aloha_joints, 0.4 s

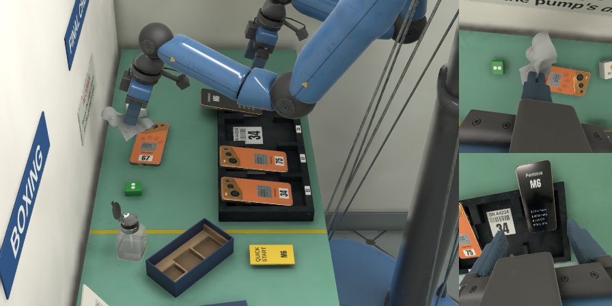R joints -13 -15 128 1 -96 -2, 387 -144 959, 28 7 -96, 26 -97 0, 94. L joints -12 20 84 -6 -88 19, 616 129 950, 31 4 -95, 15 -99 0, 2. Torso joints 781. Base. Camera 106 1387 1965, 16 -75 -64, -97 -23 2
[-0.203, 0.354, 1.473, -0.105, -1.530, 0.338, 0.02, -0.222, -0.262, 2.227, 0.010, -1.667, -0.037, 1.00, 0.781, 0.000, 0.000, 0.000]

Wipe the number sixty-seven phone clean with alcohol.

[-0.336, 0.472, 1.178, -0.148, -1.349, 0.474, 0.00, -0.222, -0.262, 2.227, 0.010, -1.667, -0.036, 1.00, 0.781, 0.000, 0.000, 0.000]
